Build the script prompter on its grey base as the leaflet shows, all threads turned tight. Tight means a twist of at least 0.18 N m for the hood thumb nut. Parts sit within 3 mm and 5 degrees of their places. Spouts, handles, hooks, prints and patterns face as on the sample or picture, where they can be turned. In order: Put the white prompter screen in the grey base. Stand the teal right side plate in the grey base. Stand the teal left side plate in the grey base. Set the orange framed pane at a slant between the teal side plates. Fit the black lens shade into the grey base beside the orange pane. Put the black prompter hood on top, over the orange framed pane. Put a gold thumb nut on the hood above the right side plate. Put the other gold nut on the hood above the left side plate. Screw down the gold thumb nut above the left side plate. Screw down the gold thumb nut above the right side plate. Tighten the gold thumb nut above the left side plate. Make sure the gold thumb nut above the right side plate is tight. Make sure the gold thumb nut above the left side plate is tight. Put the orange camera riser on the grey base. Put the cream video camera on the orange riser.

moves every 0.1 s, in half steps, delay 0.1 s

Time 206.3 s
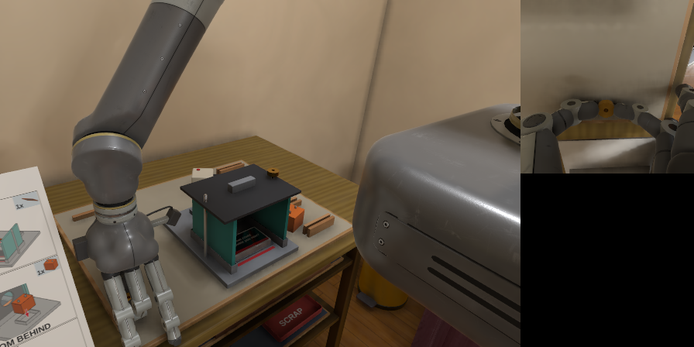C527 R451623364502600497560496420019t500476657i530606670m500518659r470607671e502471384

Ri500492505
Ri500492504r500493504
R499500502
hold
hold
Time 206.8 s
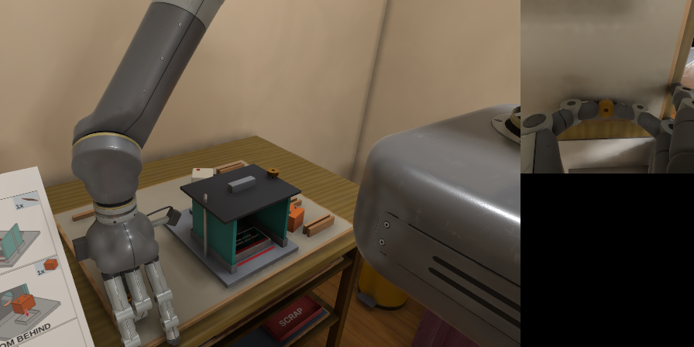C527 R452622363503600497560496420019t500476657i530601674m500518659r470604672e502471384

R499480502
R500454500500500500500
R503424502i500495502
R506404505
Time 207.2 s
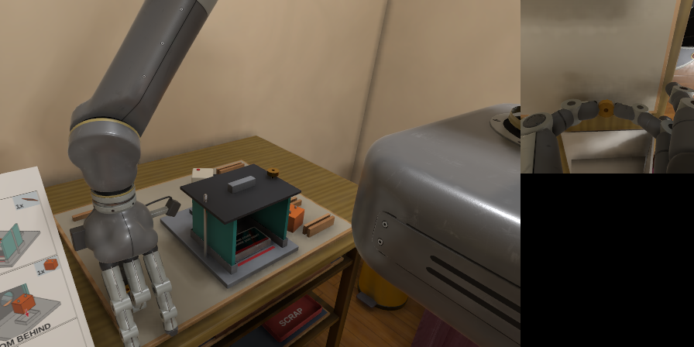C527 R452613363502600497560496420019t500476657i530596676m500518659r470599675e505463384

R512392511500494500500e555426504
R520392520500486500500
R536400535498482499500
R550414550498478499500
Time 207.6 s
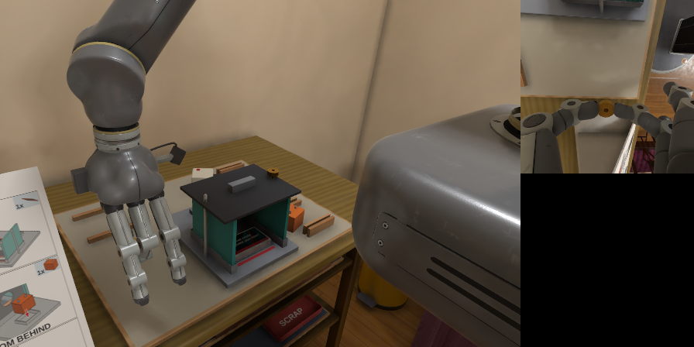C527 R455592367502600497566497425019t500476657i530594676m500518659r470599675e515451384

R563444566498476499500
R576470575498478499500
R578488579498480499500
R573496573500482500500
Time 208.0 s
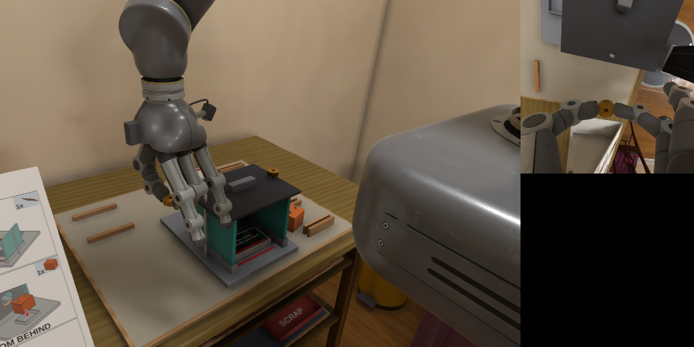C527 R472581384503600497579496439019t500476657i530594676m500518659r470599675e537439388

R554502554501488498500
R535506534501494498500
R515506516
hold
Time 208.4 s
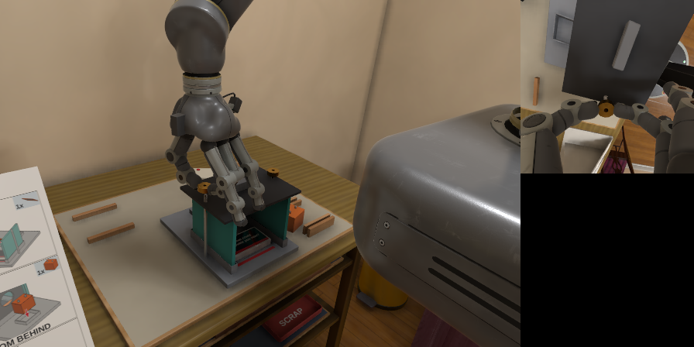C527 R481582392503600498583496444019t500476657i530594676m500518659r470599675e544439390

hold
hold
R498502499
R500506500
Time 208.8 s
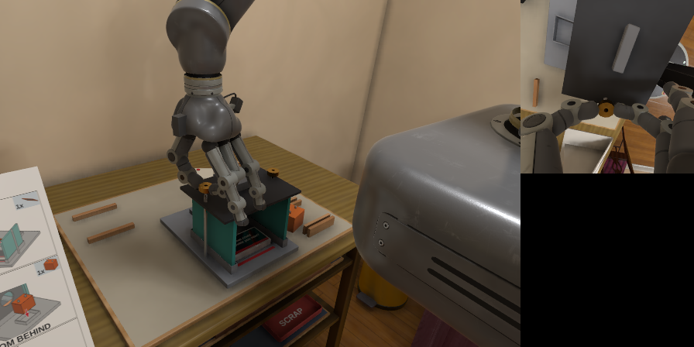C527 R481582392503600498582496444019t500476657i530594676m500518659r470599675e543439390

R500510500499498502500
R500510500
R500510500
R500510500
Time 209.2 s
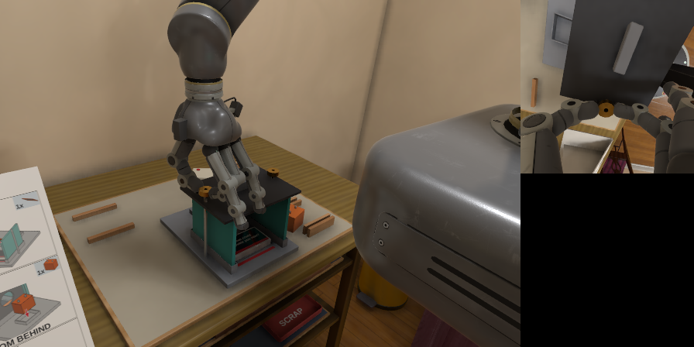C527 R481584392503600497583496444019t500476657i530594676m500518659r470599675e543440390

R500510500e500510507
R500510500e500510507
R500506500
R500504500
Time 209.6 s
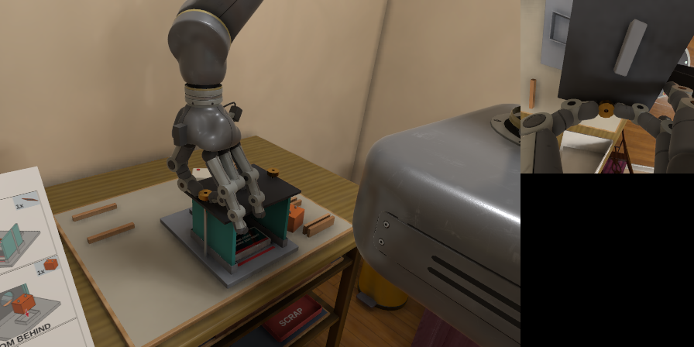C527 R480586392503600497583496444019t500476657i530594676m500518659r470599675e543442392

hold
hold
R500500500
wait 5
R500500500500528500500
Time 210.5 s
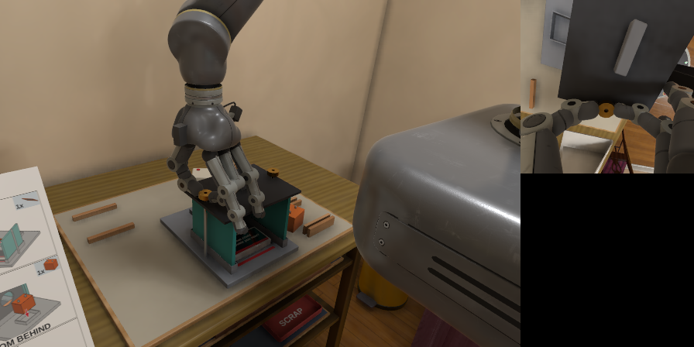C527 R480586392503600497583496444019t500476657i530594676m500518659r470599675e543442392

R500500500500558500500
R500502500500578500500
R498502499500592500500
R500502497500598500500
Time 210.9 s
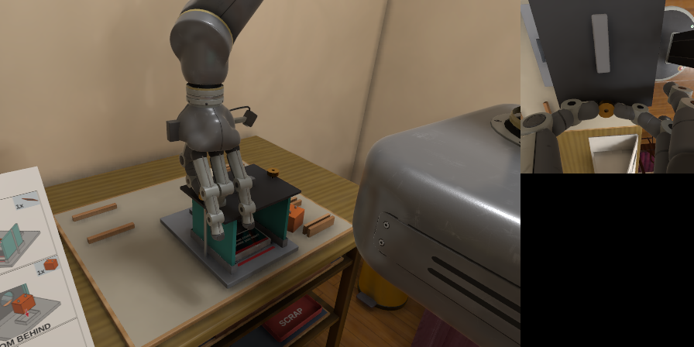C527 R480586392501600496540496408019t500476657i530594676m500518659r470599675e541440389

R498502499500596500500
R498500499500584500500
R500500500500566500500
R500502500500536500500
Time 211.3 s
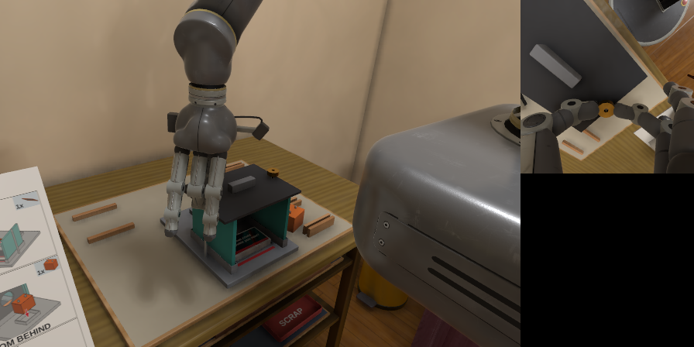C527 R480586392498600497477496403019t500476657i530594676m500518659r470599675e537436385

hold
hold
R501502498498500499500t500503499m500494498r500499500
Rt500501500m500498500
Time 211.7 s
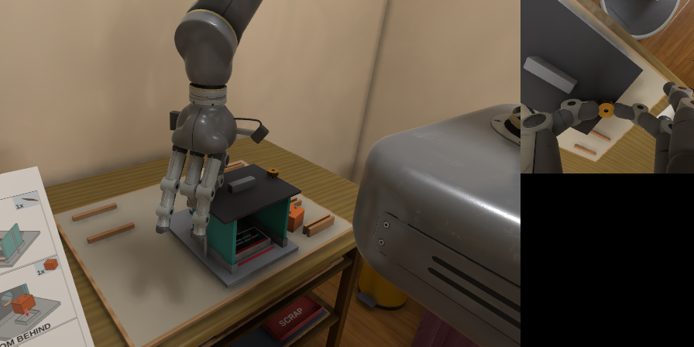C527 R480586392498600496472496404019t500476657i530594676m500518659r470599675e537436385

R500500500t500499500m500501500r500501500
Rt500498500m500502500r500501500
Rt500497500m500503500
Rt500495500m500504500
Rt500494500i500514493m500507500r500512493
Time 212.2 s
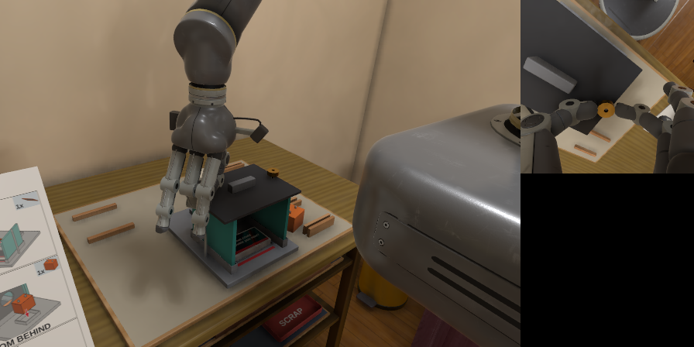C527 R480586392499600496472496404026t500473657i530594676m500522659r470599675e537436385

Rt500497500i500517491r500518488
Rt500499501i500517490r500517488
Ri500516489m500502501r500513489
Ri500513490r500509493
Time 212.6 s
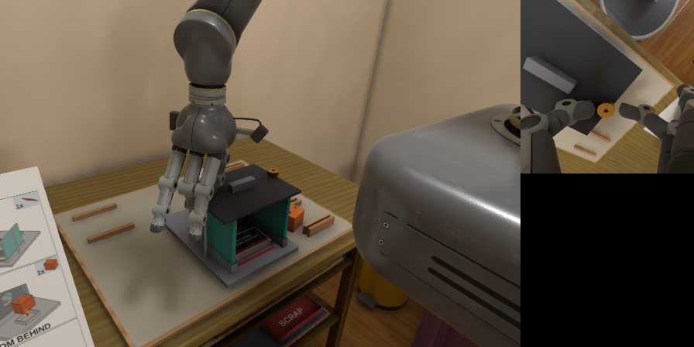C527 R480586392499600496472496404034t500470657i530612667m500527659r470617664e537436385

Ri500510492r500506495
R500498500
R500490500
R500482500r500504497
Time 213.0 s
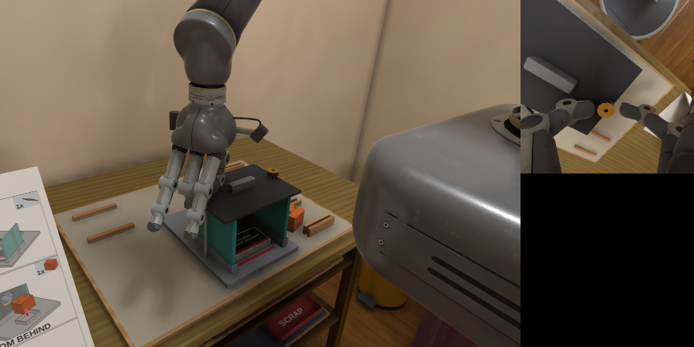C527 R480585392499600496472496404035t500470658i530624657m500528660r470621660e537436385

R500476500502500501500r500503497
R500476500r500503497
R500484500
hold
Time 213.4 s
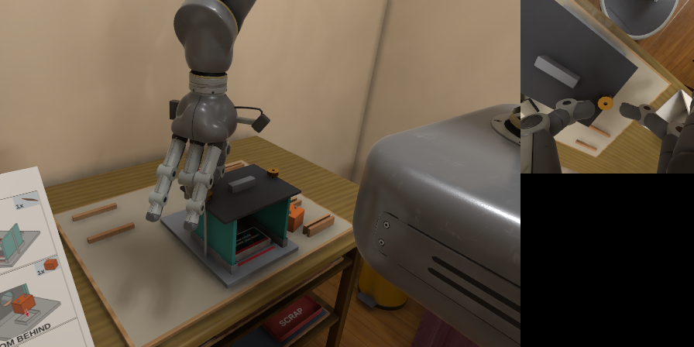C527 R480581392498600497472497404035t500470658i530624657m500528660r470624657e539433383

hold
hold
hold
Rt500493508i500496504m500507507r500496504
Rt500476517i500485511m500526517r500485511
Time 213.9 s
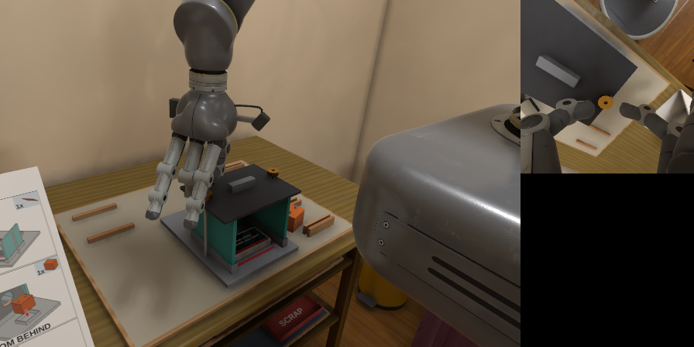C527 R480581392498600497472496404038t500469660i530624658m500530662r470624658e540433383

Rt500456520i500476517m500548518r500475517
Rt500448510i500476515m500551509r500475515
Rt500465502i500480510r500480510
Rt500480497m500516497
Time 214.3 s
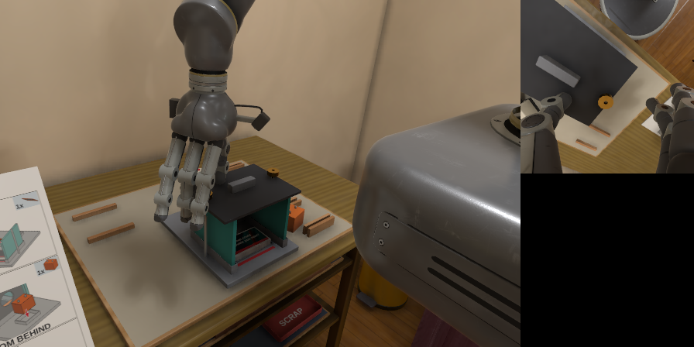C527 R480581392498600497472496404145t500417678i530596676m500585679r470596676e540433383

Rt500490497
hold
R500496500t500502499i500495500m500496500r500495500
R500480500500496500500t500512500i500487500m500487500r500487500
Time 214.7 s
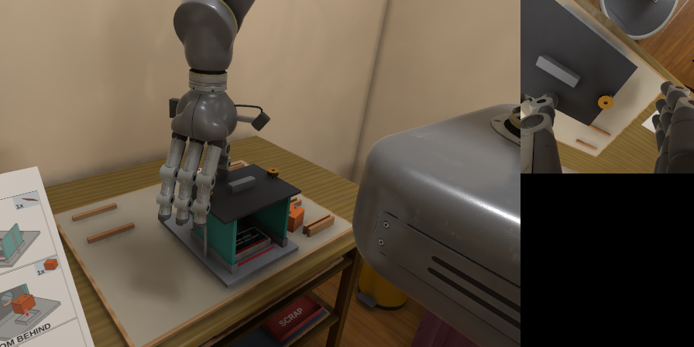C527 R480581392498600497472496404152t500408676i530590678m500590678r470590678e540433383

R500462500500492500500t500512500i500488500m500488500r500488500e523484493
R500462500500488500500t500510500i500489500m500489500r500488500
R500474500500486500500t500507500i500489500m500489500r500488500
R500488500500488500500t500506500i500489500m500488500r500488500
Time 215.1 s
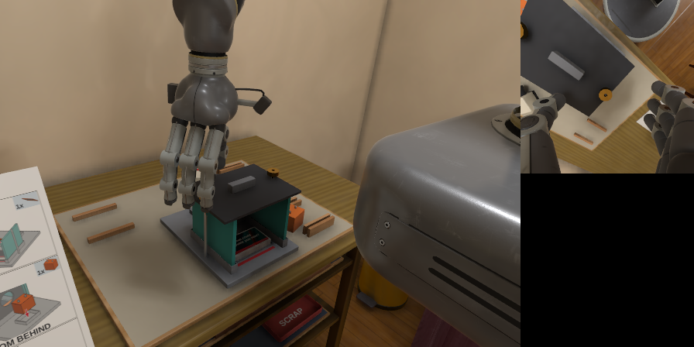C527 R480573392498600497480497402127t500423677i530573678m500573678r470572678e544429381

R498496499500488500500t500506499i500489500m500489500r500488500
R500500500500486500500t500507499i500488500m500488500r500488500
R502500501501486498500t500508499i500488500m500488500r500488500
R500500500501486498500t500509500i500488500m500488500r500488500
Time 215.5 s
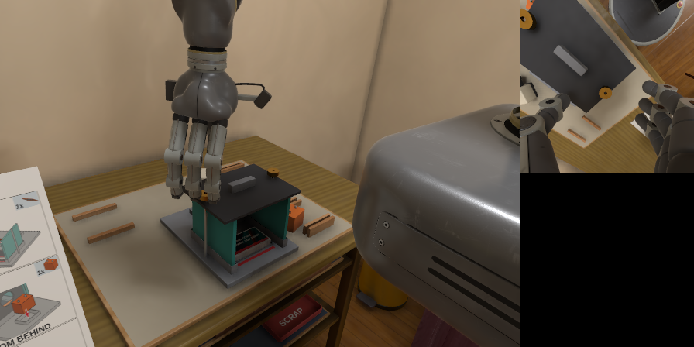C527 R480573392499600497491497400104t500431676i530558678m500558678r470557678e544429382

R497500500500486500500t500510500i500488500m500488500r500488500
R500500500500486500500t500510500i500488500m500488500r500488500
R502500501500486500500t500511500i500488500m500488500r500488500
R500500500500486500500t500511500i500488500m500488500r500488500
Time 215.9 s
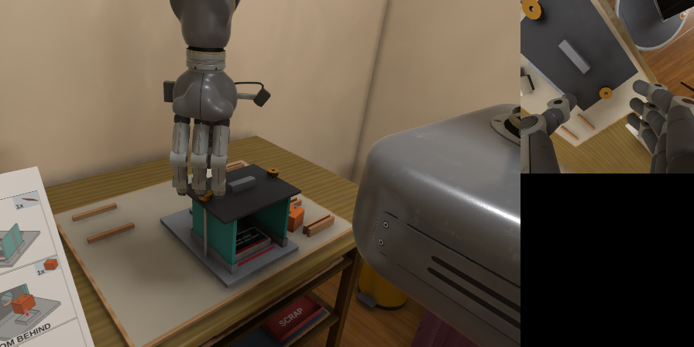C527 R480573392500600497502497400078t500442676i530544678m500543678r470542678e545430382

R500500500500486500500t500511500i500488500m500488500r500488500
R499500502500488500500t500512500i500488500m500488500r500488500
R499500502500488500500t500512500i500488500m500489500r500494500
R500500500502486501500t500512500i500495500m500495500r500495500
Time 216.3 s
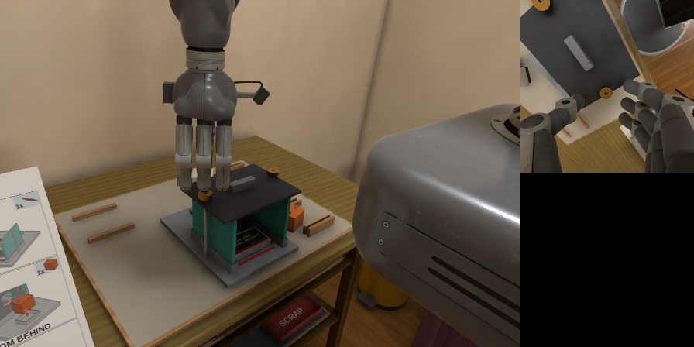C527 R480573392500600497512497401051t500455676i530529678m500529678r470529678e545430383

R500500500502486501500t500512500i500496500m500496500r500496500
R500500500500486500500t500512500
R500500500500486500500t500505500i500499500m500499500r500499500
R502500501501486498500t500507498i500495499m500496499r500495499
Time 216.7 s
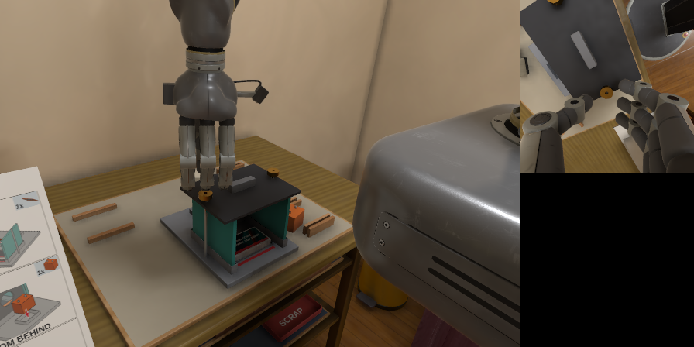C527 R480573392500600498521498402035t500467676i530526678m500525678r470526678e546431383

R502500501501486498500t500504500i500499500m500499500r500499500
R500500500500486500500t500506498i500497499m500497499r500497499
R500500500500486500500t500514496i500493498m500493498r500493498
R500500500500488500500t500501500i500501500m500500499r500501500
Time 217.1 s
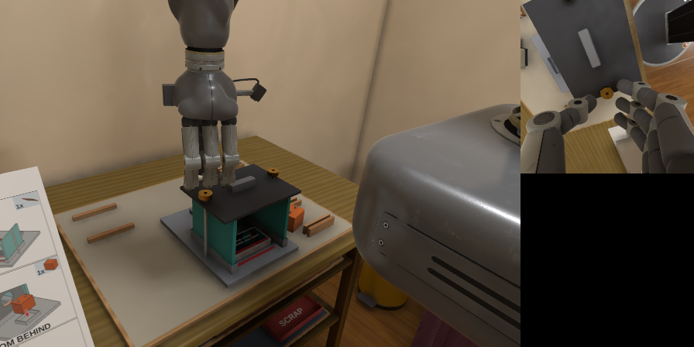C527 R480573392500600498532498405027t500472675i530523678m500523678r470523677e546431384

R500500500502488501500t500498502m500504501
R500500500502486501500i500505501
R500498500500486500500m500503501
R502500501500486500500
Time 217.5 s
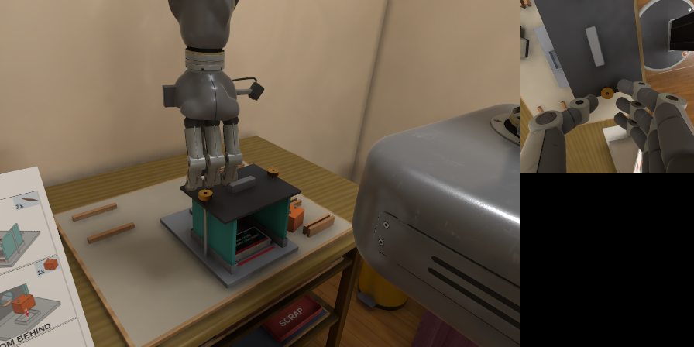C527 R480573392500600499543499410029t500473676i530524678m500525678r470524678e546431384

R502500501500486500500
R500500500500486500500
R498500499500486500500
R500500500500486500500
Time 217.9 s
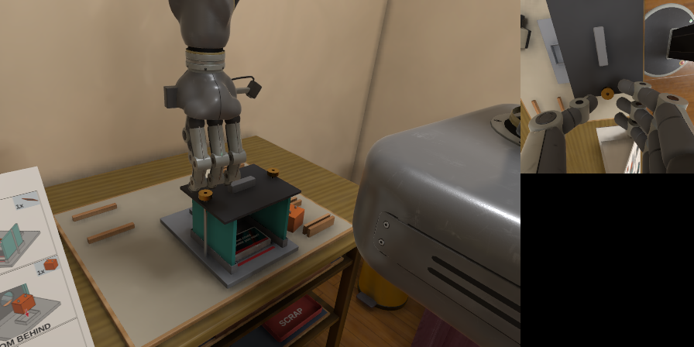C527 R480573393500600499553499415029t500473676i530525678m500525678r470524678e547432385

R500498500502486501500
R500498500502486501500
R500500500500488500500
R500502500500488500500
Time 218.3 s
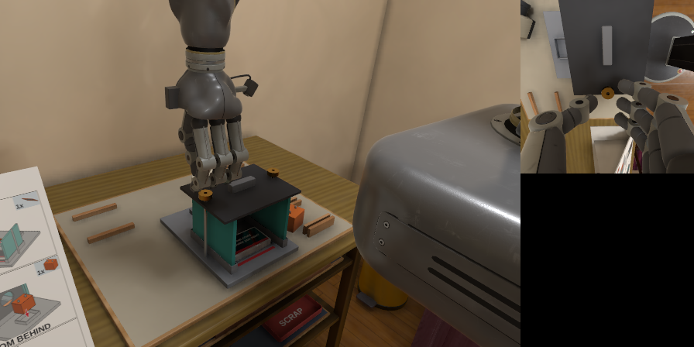C527 R480573393500600499561500421029t500473676i530525678m500525678r470524678e547432385

R500502500500486500500
R501506498500488500500
R500514500500492500500
R500522500500494500500
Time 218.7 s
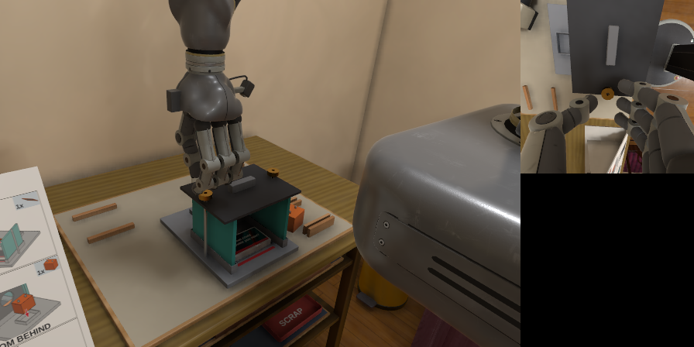C527 R480574393500600500567500426029t500473676i530525678m500525678r470524678e547432385

R500528500
R500528500
R500526500
R500516500
